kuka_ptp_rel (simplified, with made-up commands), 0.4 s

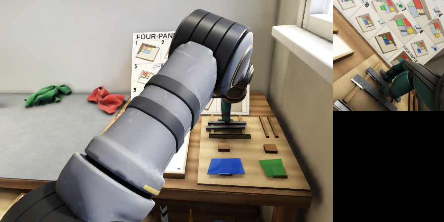R joints 37 53 24 69 -8 26 -21, 637 -183 885, 0 0 -100, 100 -2 0, 19, tips 13 24 104, 20 55 105, 5 56 105. Torso joints 540. Base. Camera -72 -122 1269, 88 16 -44, 14 -99 -7

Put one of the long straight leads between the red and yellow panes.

GRIP(13.7)
SET_thumb({thumb_x -0.1, thumb_y 4.4, thumb_z 1.0})
SET_index({index_x -0.2, index_y -5.4, index_z -0.7})
SET_middle({middle_x 0.0, middle_y -4.5, middle_z 0.8})
